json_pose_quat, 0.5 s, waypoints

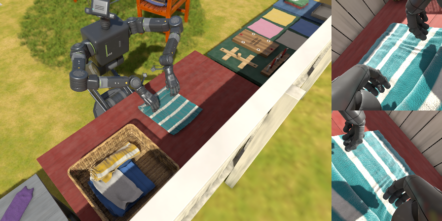R 582 -96 828, -3 -1 -100, 94 34 -3, 44, tips 15 17 124, 21 76 125, 4 76 125, -13 76 122, -27 78 109. L 579 81 828, -3 0 -100, -94 34 3, 45, tips 15 -17 124, 21 -76 125, 4 -77 125, -13 -76 122, -28 -78 109. Base. Camera 1262 -702 1951, -41 45 -79, 72 69 2
{"right": {"position": [0.582, -0.096, 0.828], "rotation": [0.010, -0.575, -0.818, 0.011], "gripper": 0.044, "thumb": [0.015, 0.017, 0.124], "index": [0.021, 0.076, 0.125], "middle": [0.004, 0.076, 0.125], "ring": [-0.013, 0.076, 0.122], "little": [-0.027, 0.078, 0.109]}, "left": {"position": [0.579, 0.081, 0.828], "rotation": [0.011, 0.574, -0.819, -0.010], "gripper": 0.045, "thumb": [0.015, -0.017, 0.124], "index": [0.021, -0.076, 0.125], "middle": [0.004, -0.077, 0.125], "ring": [-0.013, -0.076, 0.122], "little": [-0.028, -0.078, 0.109]}, "base": [0.000, 0.000, 0.000]}

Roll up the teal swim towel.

{"right": {"position": [0.572, -0.095, 0.854], "rotation": [-0.056, -0.574, -0.816, -0.037], "index": [0.021, 0.077, 0.125], "ring": [-0.013, 0.077, 0.122]}, "left": {"position": [0.569, 0.081, 0.853], "rotation": [-0.053, 0.573, -0.817, 0.037], "thumb": [0.015, -0.016, 0.124], "index": [0.021, -0.077, 0.125], "middle": [0.004, -0.078, 0.125], "ring": [-0.013, -0.076, 0.121], "little": [-0.028, -0.079, 0.109]}}
